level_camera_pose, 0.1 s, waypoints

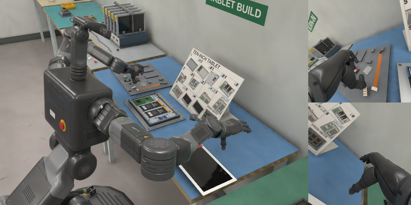R 331 772 922, 37 91 20, 72 -42 55, 96, tips 15 -12 123, 21 106 124, 4 106 125, -13 107 122, -28 104 102. L -78 818 1515, 27 93 24, -43 34 -84, 26, tips 16 -18 106, 16 -75 108, 6 -43 74, -10 -40 66, -22 -39 60. Base. Camera 878, 0 55 84, 100 -1 0
R583693481537591520572458555096t500500500i500500500m500500500r500500500l500500500 L480704629527593524457534416026t500500500i500500500m500500500r500500500l500500500 B500500500

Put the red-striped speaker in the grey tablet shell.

L479705632523595521464529411026t500501501r501500500l501500500
